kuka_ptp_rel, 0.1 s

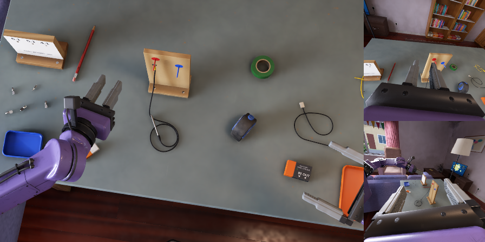R joints 142 81 58 120 10 -52 109, 435 -145 431, 18 98 -7, 93 -15 32, 94. L joints 132 98 61 142 30 63 38, 508 311 288, 92 -6 -38, -6 -100 3, 28. Torso joints 697. Camera 228 50 1354, 23 8 -97, 31 -95 0

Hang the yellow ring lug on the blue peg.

L: PTP_REL {A1 -1.65, A2 -6.73, A3 -1.07, A4 -1.84, A5 -1.79, A6 3.42, A7 5.30}
